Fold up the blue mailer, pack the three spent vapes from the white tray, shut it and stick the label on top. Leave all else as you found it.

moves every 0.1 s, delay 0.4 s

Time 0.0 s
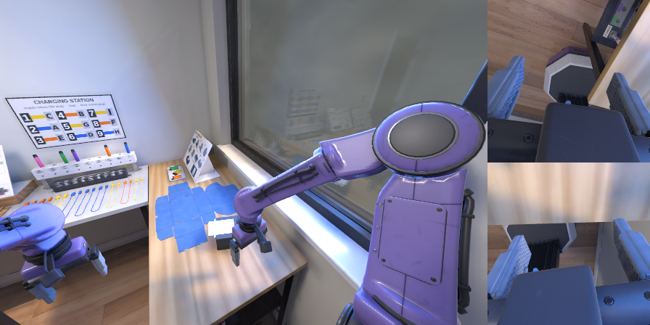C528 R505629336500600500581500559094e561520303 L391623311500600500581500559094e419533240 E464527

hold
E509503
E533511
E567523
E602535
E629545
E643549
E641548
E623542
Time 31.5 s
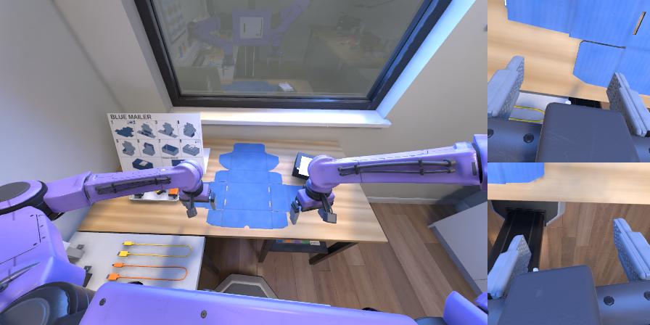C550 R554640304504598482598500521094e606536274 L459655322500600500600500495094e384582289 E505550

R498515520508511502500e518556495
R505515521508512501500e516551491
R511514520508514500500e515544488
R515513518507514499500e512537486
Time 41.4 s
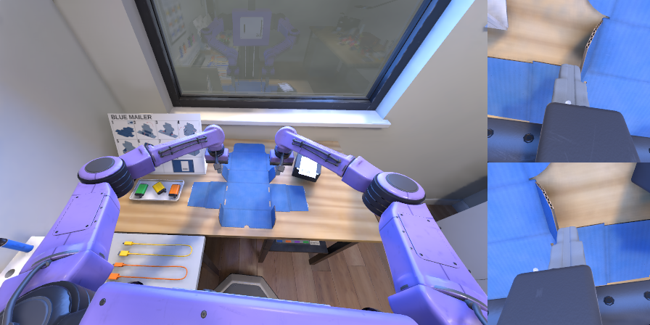C550 R541656365501600500600499495000e588588298 L474657369500600500600500496000e416586311 E505550

R475526500 L525526498
R481531500 L519531499
R488528501 L511528500
R494519500 L506519500
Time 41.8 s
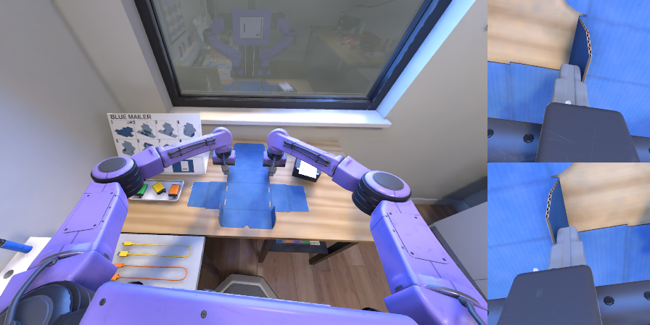C550 R533660365500600499600500495000e582589299 L481660368500600500600500495000e422588311 E505550

R498498500e500503499 L502499500e501502500
R500474500 L501475500e494492501
R500455500 L501455501e488482501
R501441501 L500441501e488473503
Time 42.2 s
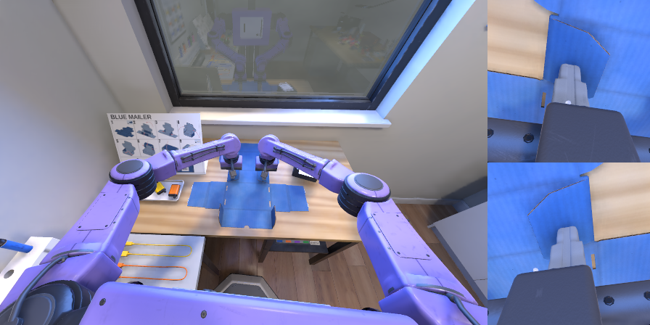C550 R526668365500600499600500495000e574593300 L488668368500600500600500495000e429592312 E505550

R500446500 L500446499e491474503
R500463499 L499463499e495483502
Le498491501
hold
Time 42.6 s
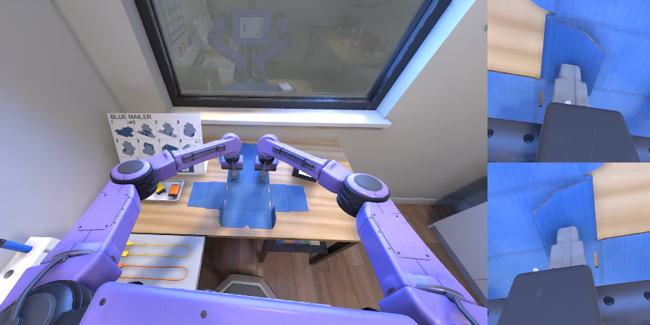C550 R525665365500600500600500495000e575592300 L489665367500600500600500495000e428591312 E505550

hold
hold
R500499500
hold
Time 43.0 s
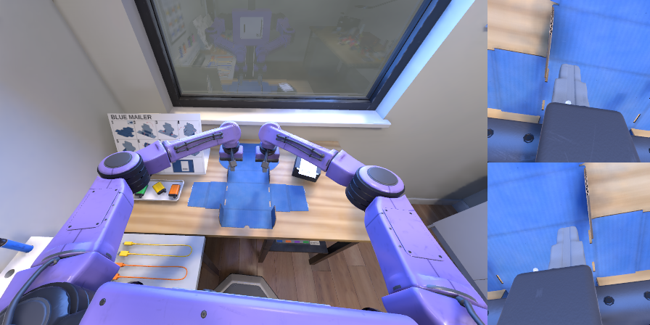C550 R525651366500600500600500495000e578585301 L489651368500600500600500495000e426585313 E505550

hold
R503500503500500500528 L503500494500508500500
R506499506 L505500488500516500500
R509498508 L507501482500523500500
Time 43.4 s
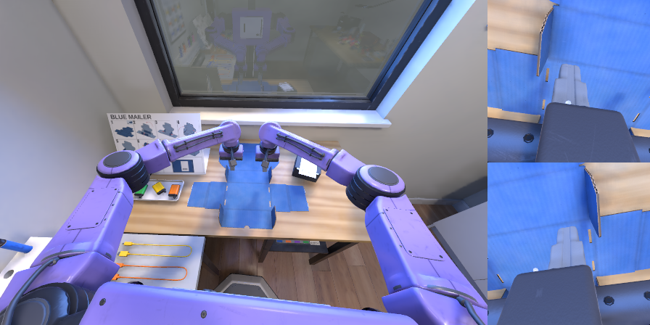C550 R525651365500600500600500495000e578585301 L489651368500600500600500495000e426584313 E505550

R510498509 L508501481500525500500e494505498
R510498510 L508501480500526500500e494506498
R510499510 L508501480500527500500e496506499
R510499510 L508501480500527500500e495505498
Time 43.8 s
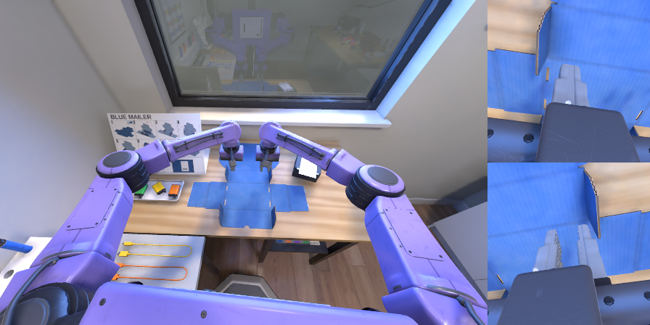C550 R526651366500600500600500495028e578585301 L489651366500600500599500490000e425584313 E505550

R510499510 L507502480500527500500e495505498
R511500509 L507503480500526500500e497504499
R510503509 L507505481500526500500e496505498
R509506508 L507507482500526500500e497507498
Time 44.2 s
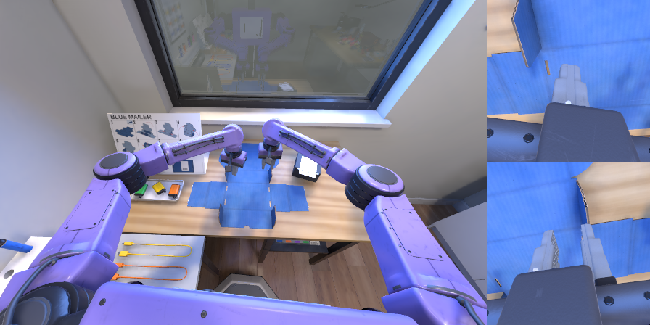C550 R529650369500600500600500495028e577585301 L492651360500600500593500463000e423585312 E505550

R507509507 L507509482500527500540e498508498
R505511505 L505511483500527501540e499510498
R503513503 L504513484500526501540e498511497
R501514501 L503515486500526500539e499513497
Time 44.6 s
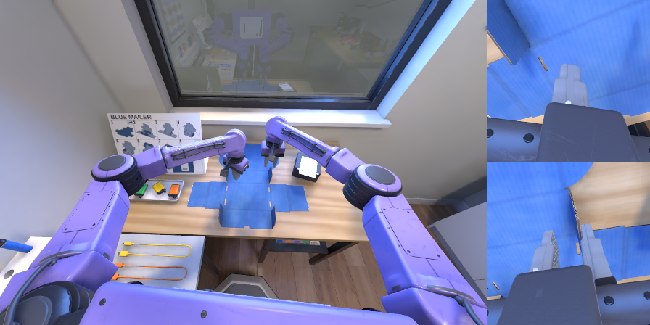C550 R532650372500600500600500495028e576585301 L494652354500600501579500438000e422587312 E505550

R501514500 L502517488499526500500e500513497
R500514500 L501519490499527500500e499514496
R501514500 L500520491500527500500
R500515500 L500520492500526500500
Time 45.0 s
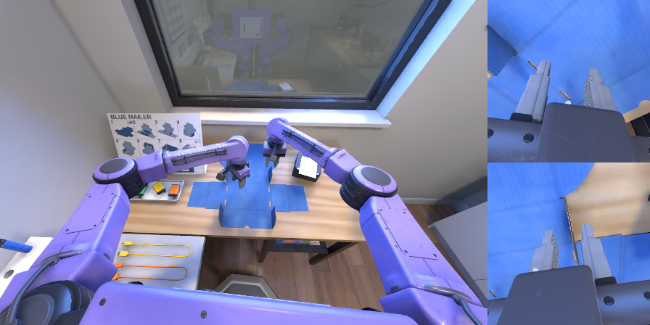C550 R534653374500600500600500495028e574586301 L495655349500600501558501418040e421589311 E505550

R500514500 L500520493500526500500
R499510500 L500520493500526500500
R500505500500500500472 L500520494500525500500e500515495
L500522495500519500500
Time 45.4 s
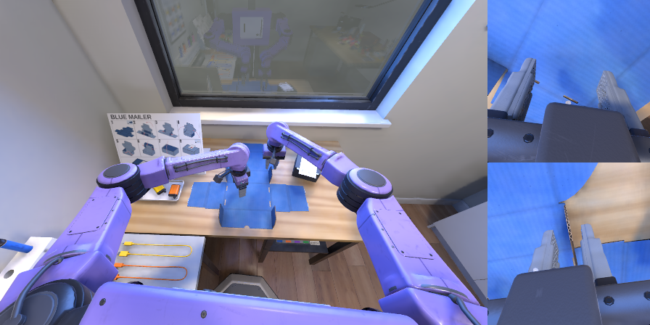C550 R535658374500600500600500495028e573589301 L496661346500600500532500405070e421594310 E505550

L500523497
L500518498
R500500500
L500508499
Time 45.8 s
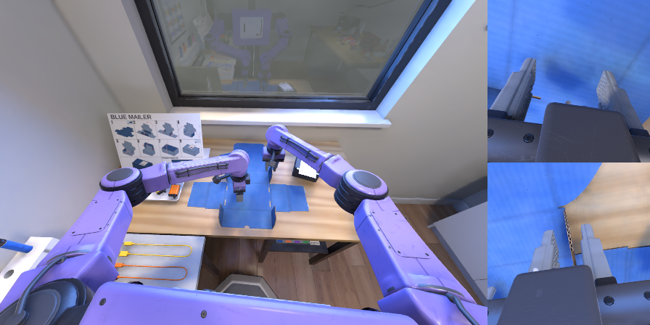C550 R534661374500600500600500495026e572590301 L496667343500600500505500400070e421597309 E505550

hold
hold
hold
hold
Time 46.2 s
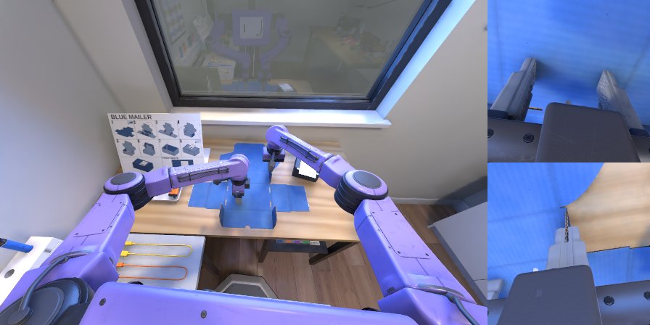C550 R535661374500600500600500495002e572590301 L496671343500600500495500400070e422600308 E505550

R499494494505500500508
R498487487509500500500
R497483479513500500500
R497482474514499500500e550489487
R496485471514499501500e546491485
R495488469514499501500e541493484
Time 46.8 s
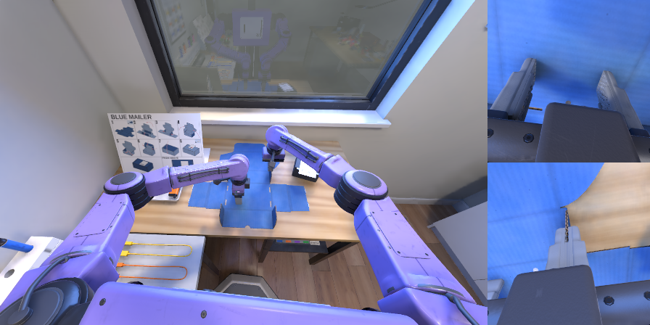C550 R535661374501600501600499495002e573590301 L496671343500600500495500400070e422600309 E505550

R495493468514499501500e536494484
R495498466513499500508e531498484
R496503466513498500500
R496508467513498500500
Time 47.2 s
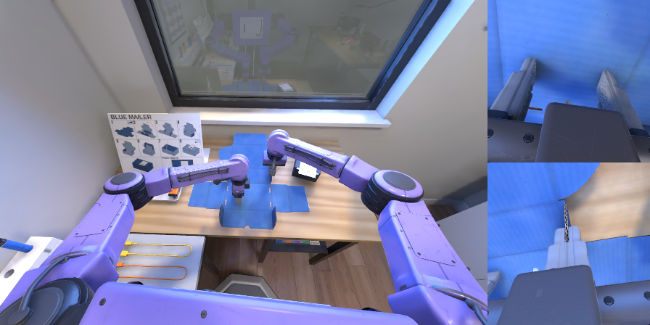C550 R534656368502598517600499494003e588586298 L496671343500600500495500400070e421600308 E505550

R496513469513498500500
R496517471513499500500
R496521472510499500500
R497524474
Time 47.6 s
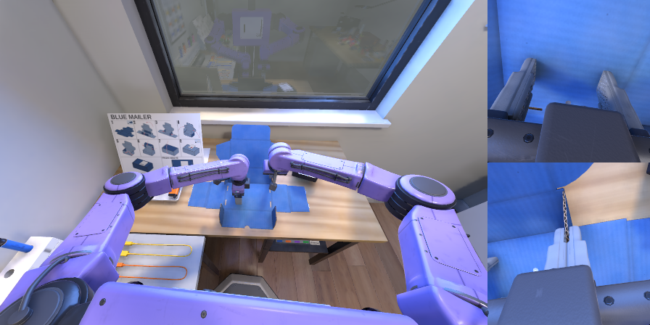C550 R533654358503594534600499494004e599585293 L496671343500600500494500400070e421600309 E505550

R497520481
hold
hold
hold
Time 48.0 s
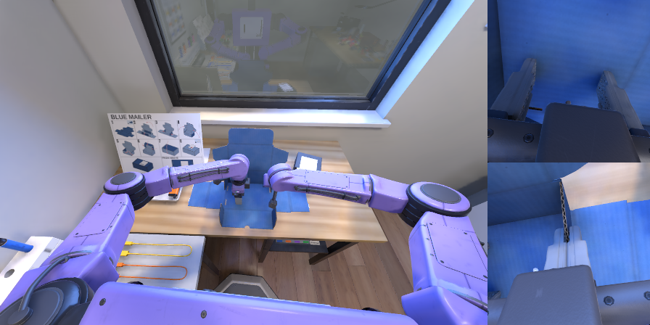C550 R533657350503587548600500494004e604587289 L496671343500600500494500400070e421600309 E505550

hold
L499489500497499500500
L498470500493499500483e499485505
L495451501490499500500e497476507
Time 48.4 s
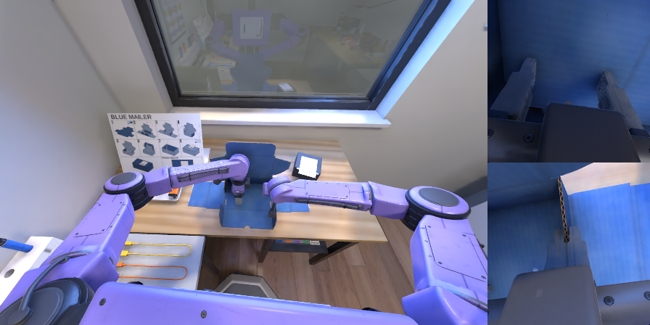C550 R532661345503586551600500494004e605588288 L496671343500600500494500400070e421600309 E505550

R501504500499499500500 L491439501488499500500e495471507
Re501505498 L482441501488500501500e491470505
L473449502487500501500e487474502
L461468504487500501500
L455487506488500501500
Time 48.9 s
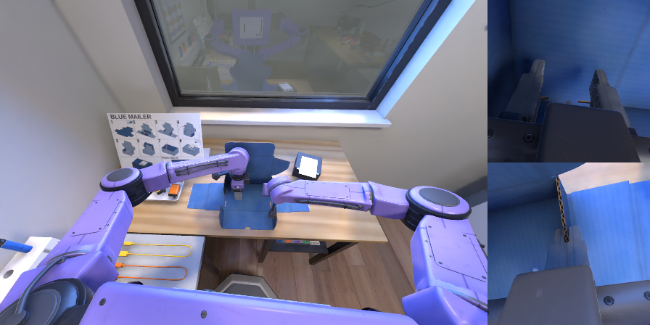C550 R532661344502586550600500495003e605588288 L495662343500600493495493400053e421596309 E505550

L463503505491499500500
L477512504
L490515502497500500500
L497516501
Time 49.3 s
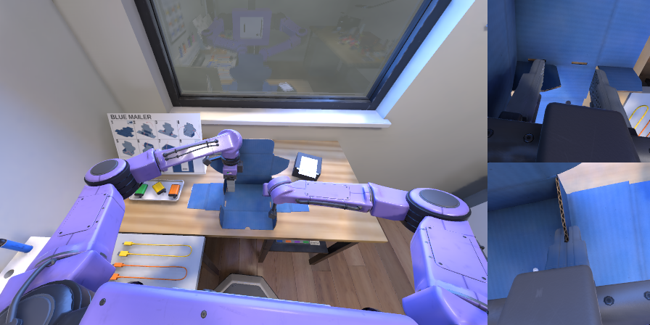C550 R532661344502586550600501495003e606589287 L487648344499598481495481402053e417589310 E505550

L499512500
R500504501499500500508 L500510500
hold
hold
